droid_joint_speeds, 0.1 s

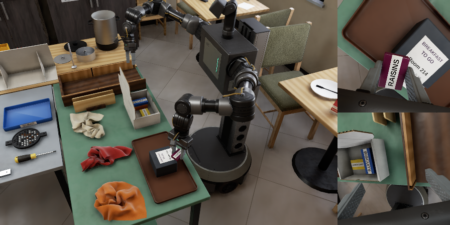R joints 115 49 -107 99 -65 25 -39, 560 -276 218, 12 41 -90, 13 -91 -40, 110. L joints 118 58 -123 105 -76 4 -14, 504 461 127, 12 7 -99, 52 -85 0, 41. Torso joints 634. Base. Camera 833 1302 1202, -24 -71 -67, -95 32 0

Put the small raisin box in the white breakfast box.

[0.01, -0.01, 0.00, -0.01, -0.01, 0.01, 0.00, 0.00, -0.09, -0.51, 0.12, 0.24, 0.08, 0.03, 0.48, 0.69, -0.008, 0.000, 0.000, 0.00]
